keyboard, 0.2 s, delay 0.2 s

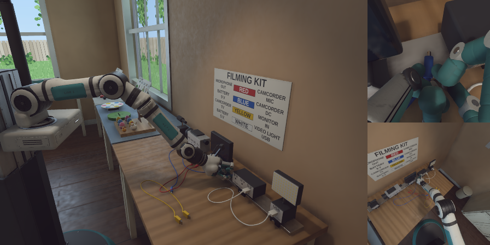R 202 610 936, 81 58 12, -38 66 -65, 23, tips 0 23 110, 26 -8 108, 7 8 147, 16 -18 82, -10 -6 148. Base. Camera 649, -1 34 94, 100 2 0

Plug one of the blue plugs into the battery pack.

> a2 f4 s1 x3
